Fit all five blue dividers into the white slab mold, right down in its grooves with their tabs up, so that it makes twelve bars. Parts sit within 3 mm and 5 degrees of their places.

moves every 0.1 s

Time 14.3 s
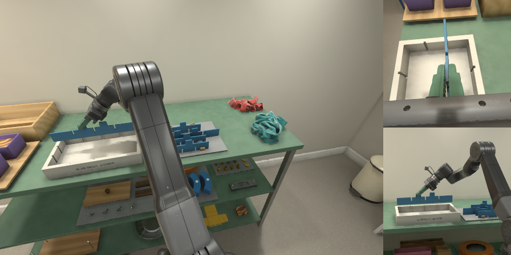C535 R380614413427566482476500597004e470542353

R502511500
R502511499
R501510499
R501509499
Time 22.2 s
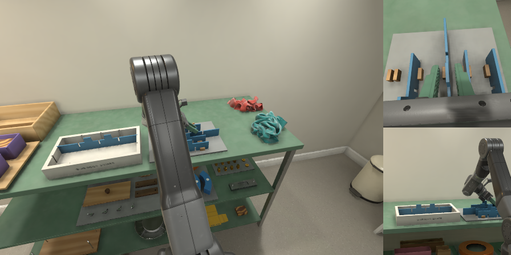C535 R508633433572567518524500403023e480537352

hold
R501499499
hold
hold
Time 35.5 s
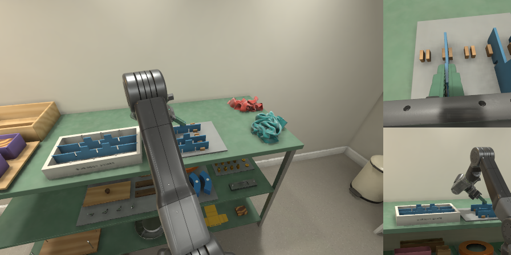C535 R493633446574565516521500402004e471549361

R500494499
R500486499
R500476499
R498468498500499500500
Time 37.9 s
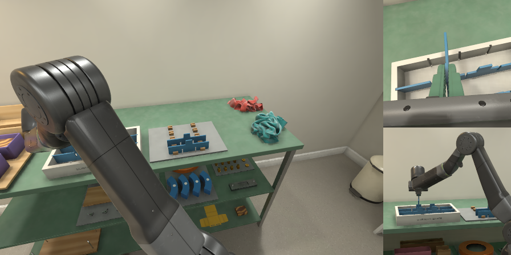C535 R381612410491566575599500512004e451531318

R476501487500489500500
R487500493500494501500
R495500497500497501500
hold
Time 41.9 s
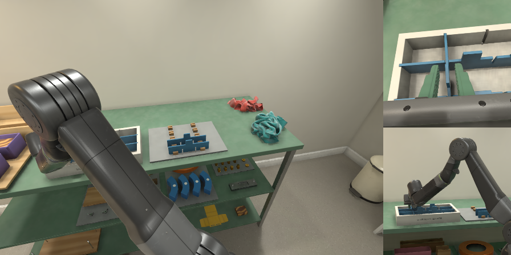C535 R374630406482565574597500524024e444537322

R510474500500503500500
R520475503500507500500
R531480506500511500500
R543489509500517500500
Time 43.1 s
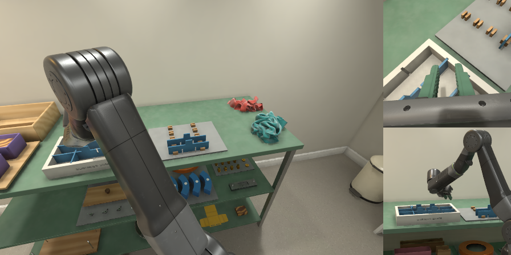C535 R433619417540568562584500445024e460528325

R562500506500525500500
R562501505501525500500
R563502505501525499500
R562503504500525499500
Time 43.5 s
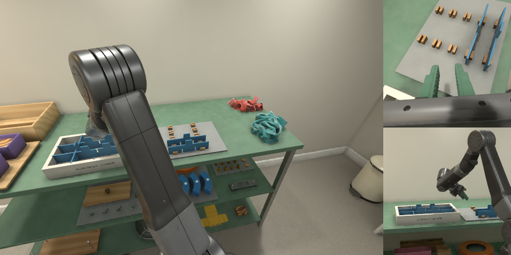C535 R460619419560567543558500419024e466529331

R560504504500525500500
R552506503500522500500
R543506501500518499500
R531504500500513499500
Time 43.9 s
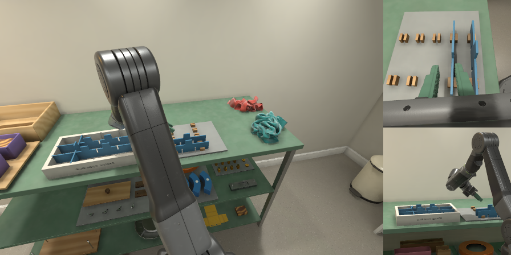C535 R482622420571567521529500404024e471531339

R521503500500508500500
R511501499500504500500
hold
R501499499
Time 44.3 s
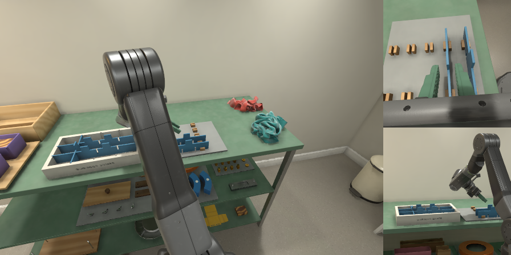C535 R488623420572567515521500402024e473532341

hold
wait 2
R507506500
R515512502501501501500
R520517503
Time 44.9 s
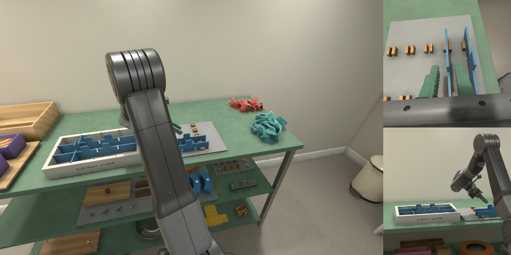C535 R491626421572567515521500402024e474532342

R520518503
R517515502
R512510501
R507505500
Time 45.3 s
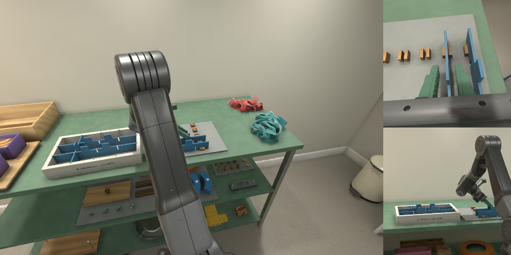C535 R498632422572568515520500402024e475534346

hold
hold
R500499499500500500476
hold
hold
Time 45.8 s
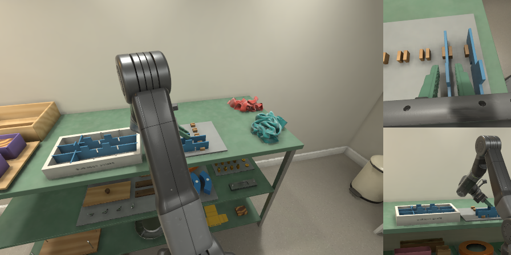C535 R498633422572568515520500402021e476534346

hold
R501499499
hold
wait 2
R501493499
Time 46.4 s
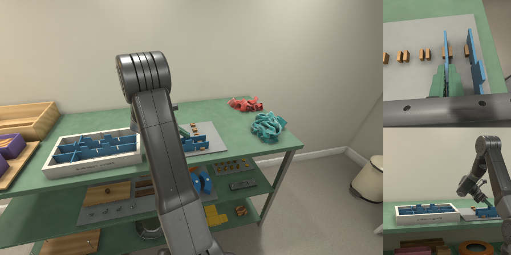C535 R498633422572568515520500402004e476534346

R500486499
R499476499
R497468499500498500500
R488464498500494500500
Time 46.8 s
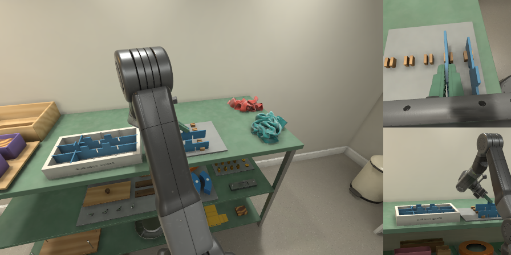C535 R498623422572568516522500402004e477531342

R476466497500489499500
R461473497500482499500
R449483497500477500500
R442491497500474501500
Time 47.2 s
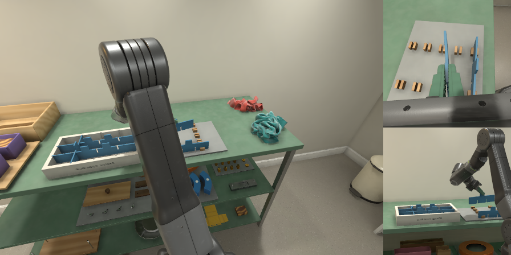C535 R481612422566567533545500411004e475525331

R438497496499472501500
R436499495499471500500
R436500494500471501500
R436500493500471501500
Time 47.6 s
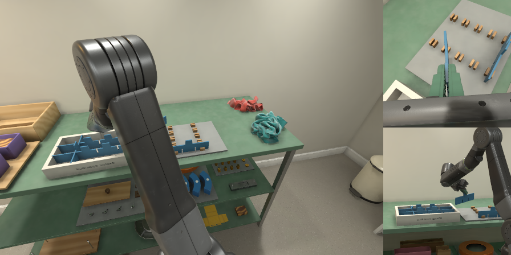C535 R453611420546568557578499438004e471524323

R436500492500471501500
R435501491500471501500
R435502489500471501500
R436503488500471500500
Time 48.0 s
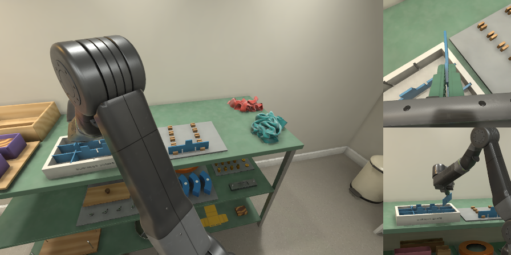C535 R424612417518568571597499476004e467523319

R438503487500471500500
R443503488500474501500
R453503489500478501500
R467502493500484501500
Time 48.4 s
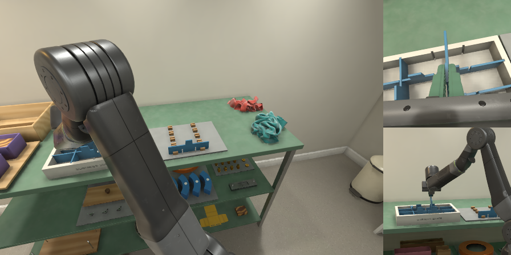C535 R400613412490568573599499514004e463525318

R481501496500490501500
R492501498500495501500
hold
hold
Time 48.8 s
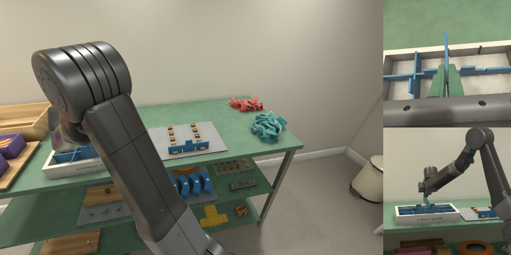C535 R394614411483567572597500524004e462525318

hold
hold
hold
R501499500
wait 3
R502503500
R503508500
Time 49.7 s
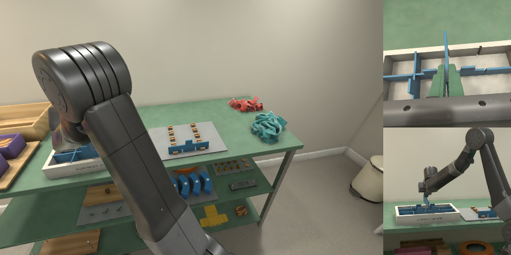C535 R394614411483568572597500524004e462525318

R503510500
R502510499
R501509499
R501509499
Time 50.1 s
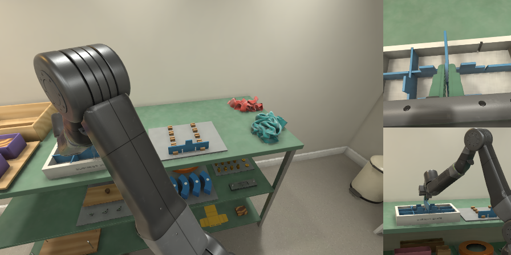C535 R395619411483567572597500524004e460527320

R501509500
R501508500
R501509499
R501511499
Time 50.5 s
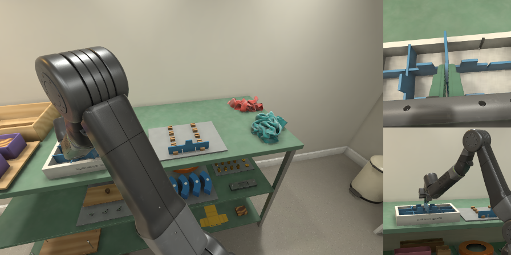C535 R395623411483567572597500524004e459528322

R501512499
R502512499
R502512499
R501511500
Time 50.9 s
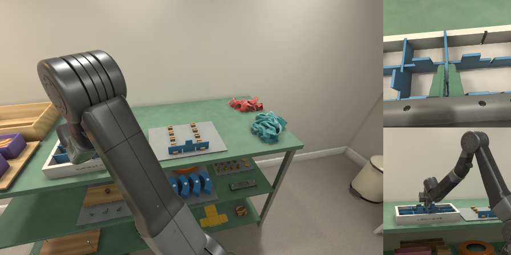C535 R395629411483567572597500524004e457530324

R501509500
R501507500
hold
hold
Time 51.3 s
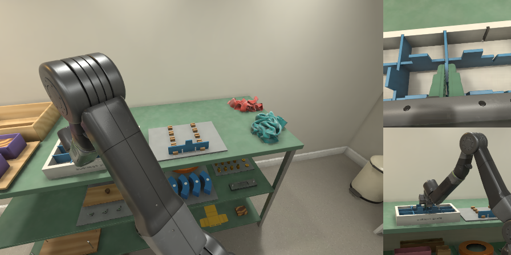C535 R395632411483567572597500524004e456531326

R501499500
hold
hold
R501499499
R501499499500500500520
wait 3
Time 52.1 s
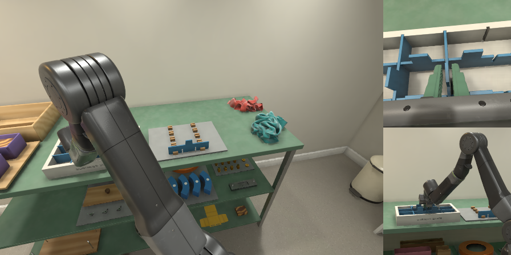C535 R395632411483567572597500524024e456531325

hold
R501495499
R502489499
R507481499500502500500
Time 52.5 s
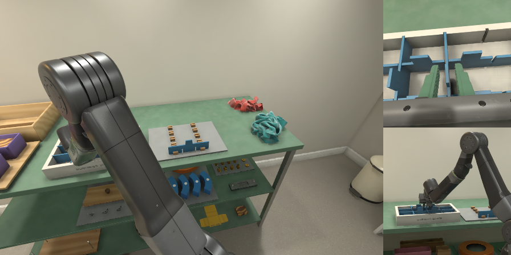C535 R395630411483568572597500524024e457530324

R513474499501505500500
R526475500501511500500
R540481502500518500500
R553489503499524500500
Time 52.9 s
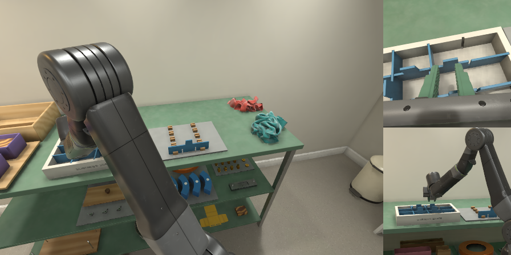C535 R406620411494567574600500508024e462526320

R562495503498528500500
R566499502498530500500
R566499502499531499500
R565500500500531499500
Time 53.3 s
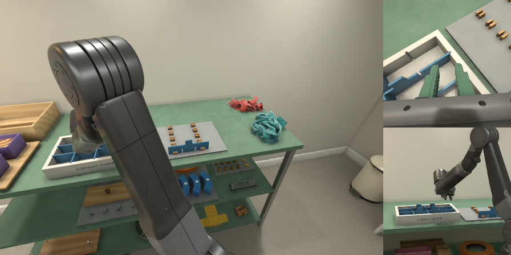C535 R433619412525569568594500465024e467523319

R565500499500532500500
R566501497500532500500
R565502496500531499500
R563503495500531499500
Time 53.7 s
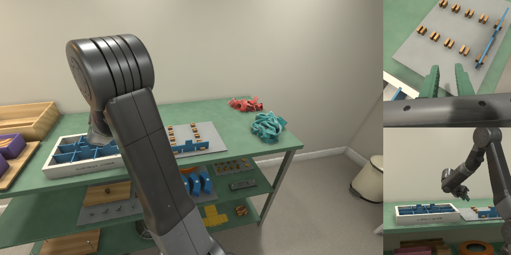C535 R461619411553569549568500427024e471523323

R562505495501531499500
R558506494501529499500
R550506494500526499500
R537504494500519499500
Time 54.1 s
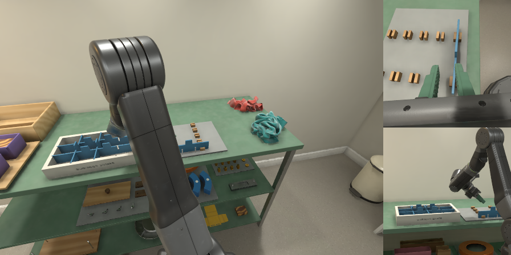C535 R485622409569569523532500405024e475525330

R523503496500512499500
R511501497500507500500
hold
R501499499
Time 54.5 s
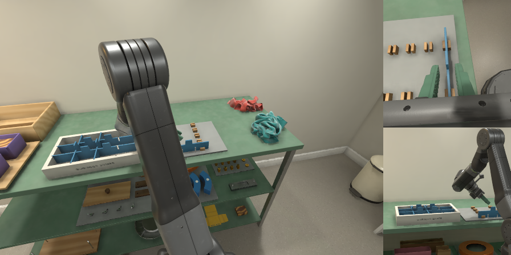C535 R490623407571569515521500402024e476526333

hold
R502500499
R507504501
R513510503501500499500
R518516503
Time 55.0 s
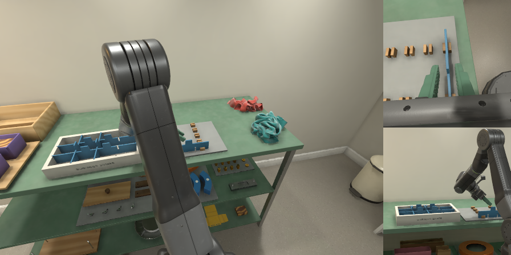C535 R494626408572568515521500402024e476527334

R520518503
R518516503
R513511502
R507506501
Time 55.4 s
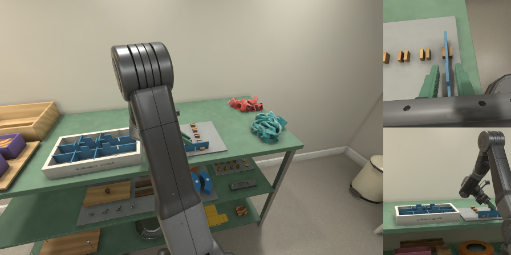C535 R501632410572568515520500402024e478529339

hold
R501500499
R501499499500500500476
hold
hold
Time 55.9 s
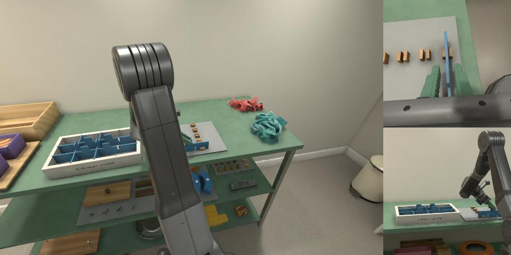C535 R501633410572568515521500402010e478529339

hold
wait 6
R500499498
hold
hold
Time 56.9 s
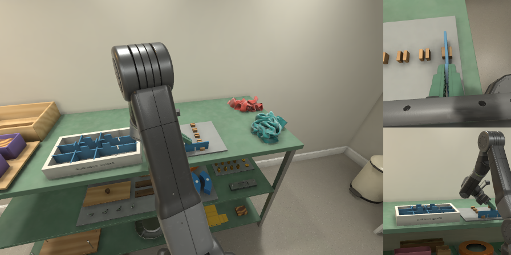C535 R501633410572568515521500402004e478529339

hold
R501493499
R501486499
R500476498500499501500
R497468499500497500500
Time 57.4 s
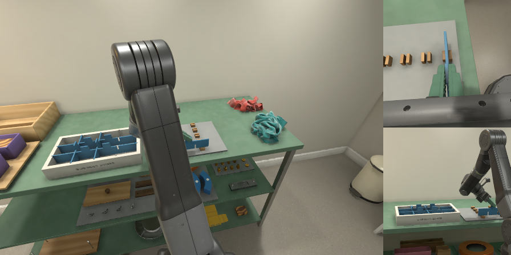C535 R501627410572568516521500402004e479526335

R487464501501493500500
R476466503501486500500
R462474504500479500500
R451482506500473500500
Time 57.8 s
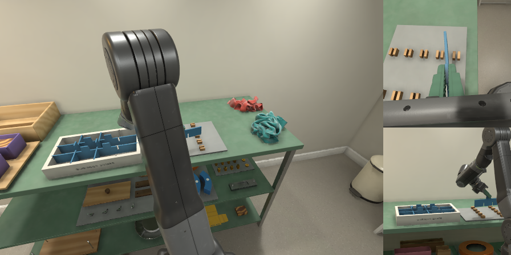C535 R490613411567568530541500409004e480521325

R444491507500470500500
R442496507500468500500
R441499506500467501500
R440500504499467501500
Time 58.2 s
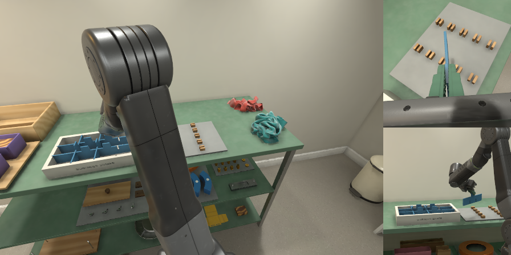C535 R465611415546568557578500437004e478520318

R440500503500467501500
R440501502500467501500
R440502501500468501500
R440503500500468501500
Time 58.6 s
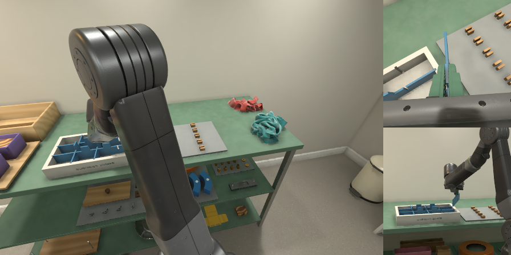C535 R438611416514568572598500481004e476519316

R445503498501470501500
R452503497501474501500
R467502498500481501500
R481501500500487500500
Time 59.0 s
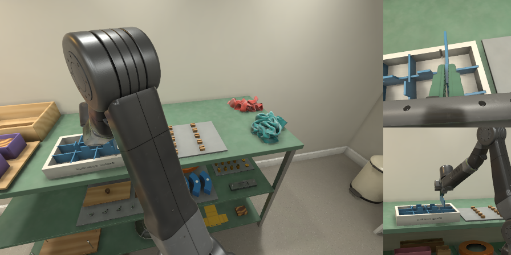C535 R418612416487568572598500518004e474520317

R493501500500493500500
hold
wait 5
R501499500
hold
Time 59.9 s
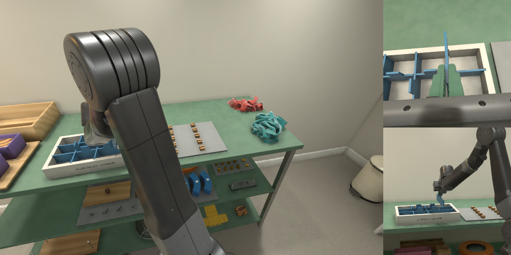C535 R416613416482568571597500524004e474521317

hold
hold
R502504500
R502508500500501501500
R502511500
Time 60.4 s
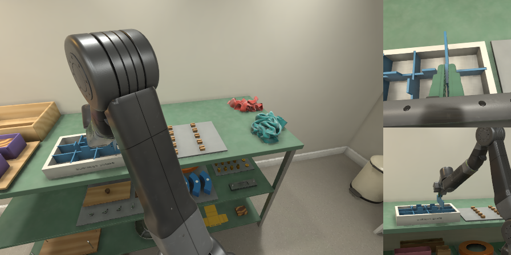C535 R416615416483568571597500523004e473521318

R502512500
R501511500
R501510499
R501509499
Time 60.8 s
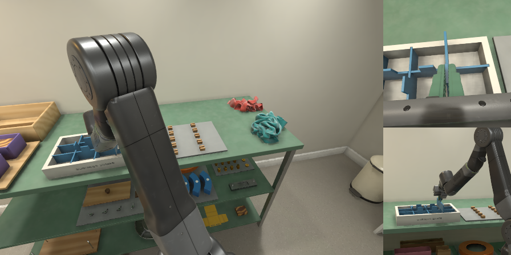C535 R416621416483568571597501523004e472523321

R501508499
R501509499
R501511500
R501512500
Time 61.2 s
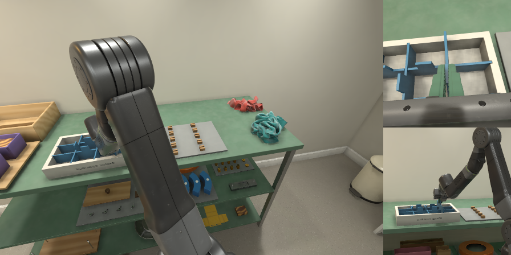C535 R416625416483568572597500523004e470524324

R501512500
R502512499
R501511499
R501509499
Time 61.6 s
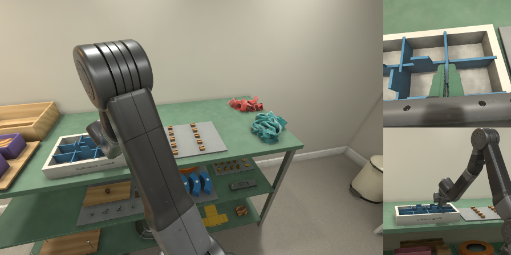C535 R416631416482568571597501523004e469526328

R501506499
hold
hold
R501499499
hold
hold
R501499500
R501499500500500500520
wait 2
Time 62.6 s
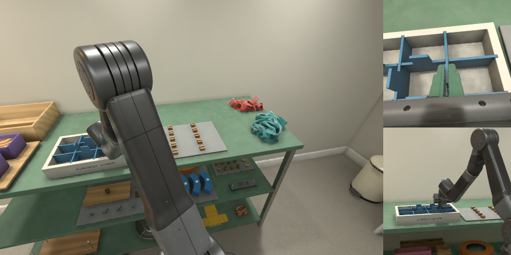C535 R416632416483568571597501523004e468526328

hold
hold
hold
hold
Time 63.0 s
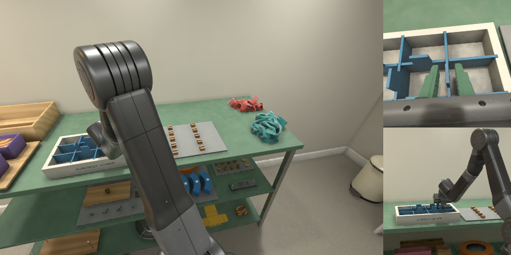C535 R416632416483568571597500523024e468526328

R501495499
R502490498
R503478493
R504467487501500500526
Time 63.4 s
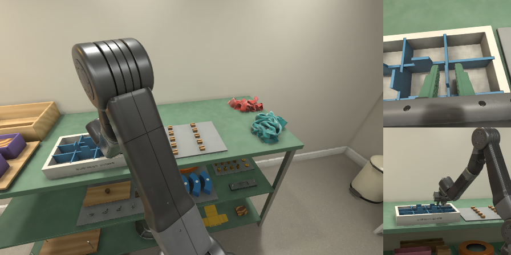C535 R416627415483568571597501523024e470524325

R505460479
R507458474500500500540
R508459472499500500540
R508461473500501500531
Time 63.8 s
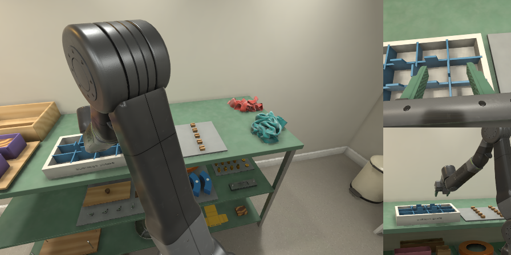C535 R418609405482567572597501524068e479517309

R506470479
R504480485500500499500
R502490493
hold
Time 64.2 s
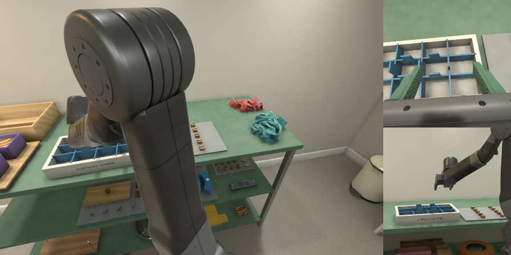C535 R420600399483567572597500523080e486514302

R501500500
hold
hold
hold
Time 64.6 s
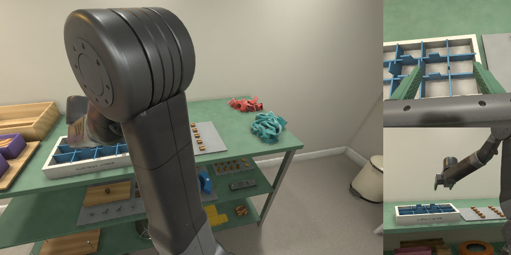C535 R420600398483567572597500523080e486514301

hold
hold
hold
